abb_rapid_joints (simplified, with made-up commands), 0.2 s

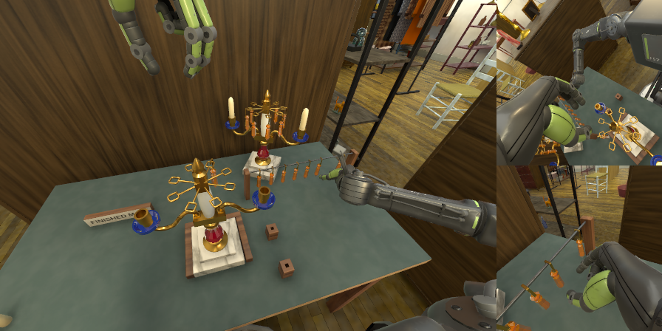R joints 35 77 -56 118 13 -70 150, 498 -427 90, 69 16 -71, 23 -97 0, 20, tips 16 22 124, 15 71 125, 6 44 74, -10 40 66, -21 39 59. L joints 124 16 -75 64 141 -99 -41, 382 1 507, 0 0 -100, 36 93 0, 36, tips 15 -21 124, 24 -72 125, 6 -73 125, -10 -40 66, -21 -39 60. Torso joints 346. Base. Head -15 42. Camera 103 -24 571, 72 -19 -67, -26 -97 0
T_ROB_R: MoveAbsJ [34.6,77.1,-55.9,118.4,12.6,-69.7,150.2], v10, fine, tool0;
T_ROB_R: g_MoveTo 19.8;
T_ROB_R: Set_thumb [15.5,22.5,124.1];
T_ROB_R: Set_index [15.2,70.9,124.9];
T_ROB_R: Set_middle [5.8,43.7,74.2];
T_ROB_R: Set_ring [-9.9,40.3,65.6];
T_ROB_R: Set_little [-21.0,38.8,59.4];
T_ROB_L: MoveAbsJ [123.6,16.2,-74.5,63.7,141.2,-98.5,-41.1], v10, fine, tool0;
T_ROB_L: g_MoveTo 36.2;
T_ROB_L: Set_thumb [15.1,-21.1,124.3];
T_ROB_L: Set_index [23.6,-71.9,125.0];
T_ROB_L: Set_middle [6.5,-72.6,125.1];
T_ROB_L: Set_ring [-9.8,-40.1,66.1];
T_ROB_L: Set_little [-21.4,-39.2,59.8];
Set_torso [345.8];
Set_base [0.0,0.0,0.0];
Set_head [-15.0,41.9];

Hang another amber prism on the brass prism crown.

T_ROB_R: MoveAbsJ [35.1,74.6,-55.9,116.0,12.0,-69.6,149.2], v50, fine, tool0;
T_ROB_R: g_MoveTo 14.9;
T_ROB_R: Set_thumb [15.5,26.5,124.1];
T_ROB_R: Set_index [15.2,67.9,124.8];
T_ROB_R: Set_middle [5.7,43.8,74.5];
T_ROB_R: Set_ring [-9.9,40.3,65.8];
T_ROB_R: Set_little [-20.6,38.8,59.4];
T_ROB_L: MoveAbsJ [123.6,16.2,-74.6,63.6,141.2,-98.5,-41.2], v10, fine, tool0;
T_ROB_L: g_MoveTo 36.5;
T_ROB_L: Set_thumb [15.1,-21.3,124.2];
T_ROB_L: Set_index [23.6,-71.8,125.1];
T_ROB_L: Set_middle [6.5,-72.5,125.2];
T_ROB_L: Set_ring [-9.9,-40.1,66.3];
T_ROB_L: Set_little [-21.2,-39.2,59.8];
Set_base [-0.1,0.0,0.0];
